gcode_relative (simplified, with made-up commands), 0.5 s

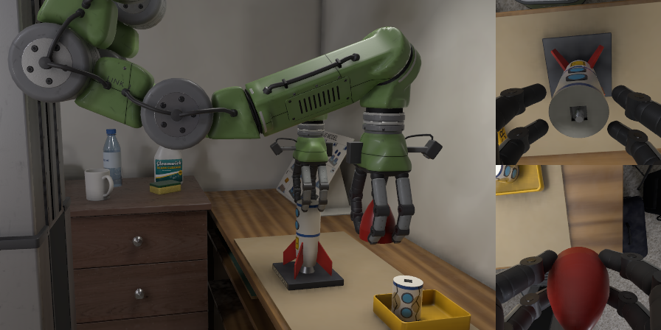R 448 -222 1021, 0 0 -100, -1 -100 0, 35, tips 19 -25 147, 18 26 146, -18 26 146, -18 -26 146. L 451 156 972, 0 -1 -100, 5 100 -1, 58, tips 19 37 146, 18 -37 146, -18 -36 146, -18 36 146. Base. Camera 130 -917 1248, 16 97 -17, 99 -16 0

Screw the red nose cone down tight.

T1 G91 G1 X1.1 Y119.1 Z-3.7 A0.1 B0.0 C23.9 S19.5
T1 M100 (thumb) -0.5 4.5 -1.7
T1 M100 (index) 0.0 -5.3 -2.5
T1 M100 (middle) 0.0 -5.5 -3.4
T1 M100 (ring) 0.0 5.8 -2.9
T2 G91 G1 X1.7 Y28.0 Z37.1 A0.0 B-0.1 C-30.8 S58.2
